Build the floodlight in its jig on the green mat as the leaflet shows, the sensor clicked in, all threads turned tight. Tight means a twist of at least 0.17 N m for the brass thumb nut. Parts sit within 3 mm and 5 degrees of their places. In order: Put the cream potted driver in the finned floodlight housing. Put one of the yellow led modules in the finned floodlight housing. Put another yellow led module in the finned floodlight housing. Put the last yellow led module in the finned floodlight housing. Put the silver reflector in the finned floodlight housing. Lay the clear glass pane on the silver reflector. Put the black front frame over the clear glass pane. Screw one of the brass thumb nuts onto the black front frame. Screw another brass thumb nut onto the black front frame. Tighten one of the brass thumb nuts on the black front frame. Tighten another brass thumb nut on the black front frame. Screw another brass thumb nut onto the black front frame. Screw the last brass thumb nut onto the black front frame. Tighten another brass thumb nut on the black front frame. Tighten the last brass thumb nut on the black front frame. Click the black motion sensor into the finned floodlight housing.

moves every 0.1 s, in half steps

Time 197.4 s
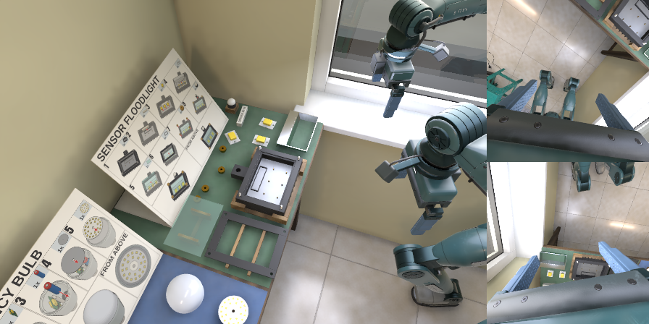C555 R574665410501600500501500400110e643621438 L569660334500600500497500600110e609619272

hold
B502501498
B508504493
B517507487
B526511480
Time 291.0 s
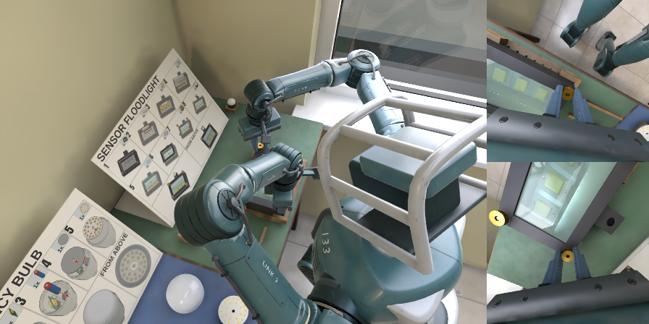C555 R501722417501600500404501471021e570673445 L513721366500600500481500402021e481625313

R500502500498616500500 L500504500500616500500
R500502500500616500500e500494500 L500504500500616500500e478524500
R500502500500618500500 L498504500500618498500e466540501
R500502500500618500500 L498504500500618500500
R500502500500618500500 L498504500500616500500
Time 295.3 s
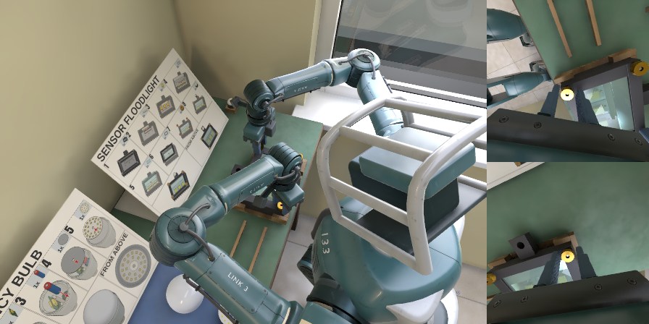C555 R501723417501600500536500593031e570673445 L513722367500600499434500575031e464647314

R500500500500386500500e500498500 L500498500500386500500
R500500500500386500500 L500500500500386500500
R500500500500384500500 L500500500500384500500
R500500500500386500500 L502500500500386500500
R500500500500386500500 L502498500500386500500e524464498
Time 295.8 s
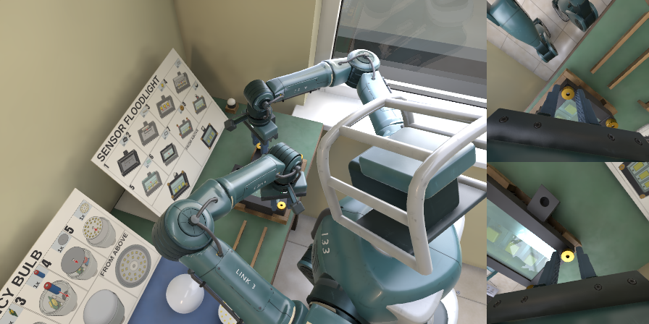C555 R501722417501600500435501576031e570673445 L513722367501600500402500478031e468640313

R500500500500386500500e500500500 L500500498500386500500
R500500500500386500500 L500500500500386500500
R500500500500384500500 L500498500500384500500
R500500500500386500500 L500498500500386500500
R500500500500386500500e500498500 L500500500500386500500
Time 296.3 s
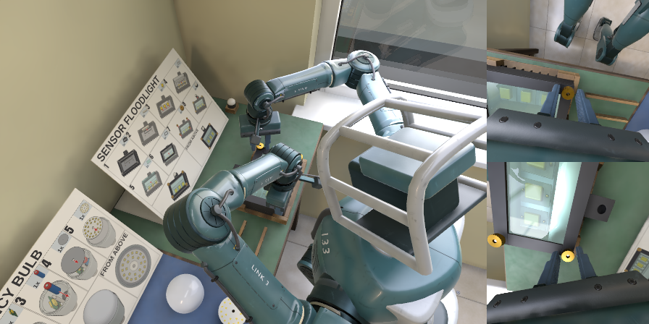C555 R501722417501600500402501480031e570674445 L513721366501600500472500404031e475630313

R500500500500388500485 L500500500500388500485
R500500500500422500500 L500500500500424500500
R500500500 L500500500500470500500
hold
R500500500500502500500 L500500500500504500500
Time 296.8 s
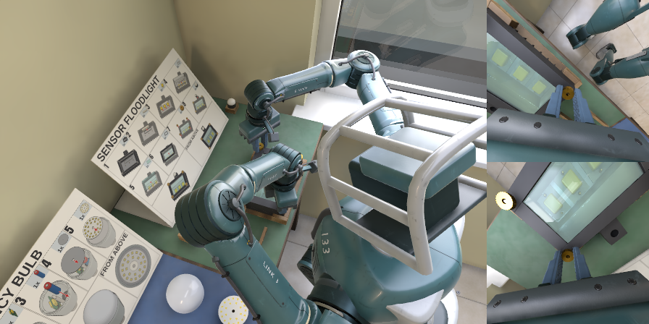C555 R501722417501600500420501439021e570674445 L513721366500600500517500401021e481624313

R500500500500538500494 L500500500500540500494
R500500500500584500500 L500500500500584500500
R498500500500608500500e498494498 L500500500500608500500
R498500500500614500500 L500500500498614500500
R500500500500616500500 L500500500498614500500
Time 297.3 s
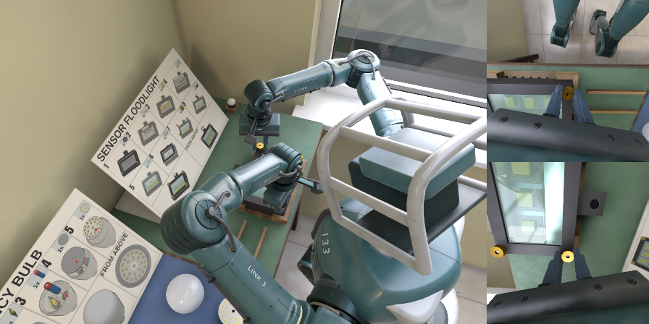C555 R501723417501600500402501518021e570673445 L513722366500600500438500422021e473632313

R500500500500614500500 L500500500500614500500e474532502
R500500500500614500500 L500500500500614500500
R500500500500616500500 L500500500500614500500
R500500500500614500500e502492500 L500500500500614498500
R500500500500614500500 L500500500500614498500
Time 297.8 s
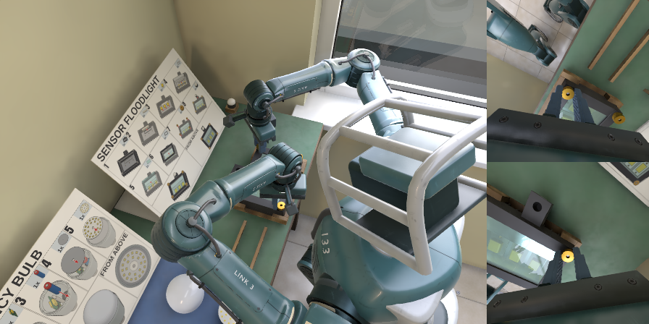C555 R501723417501600500468500595021e570673445 L513722366500600500401500516021e467641313

R500500500500616500500 L500500500500614500500
R500500500500616500500 L500500500500616500500e488524503
R500500500500614500500 L500500500500616500500
R500500500500614500500 L500500500500614500500
R500500500500616500500 L500500500500614500500
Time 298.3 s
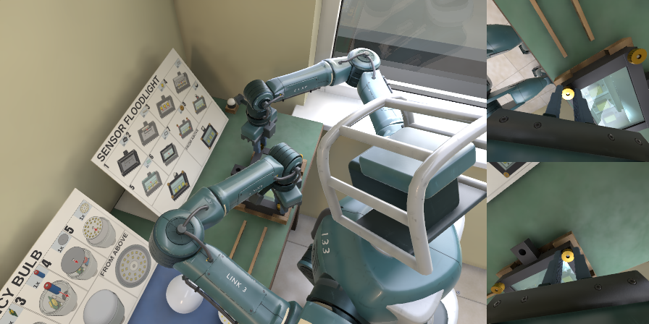C555 R501723417501600500568499573021e570672445 L513722366500600500467500594021e463649314

R500500500500616500500 L500500502500616500500
R500500500500614500500 L500500502500614500500e494520502
R500500500500614500500e502490500 L500500502500614500500
R500500500500616500500 L500500502500616500500
R500500500500614500500 L500502502500614500500
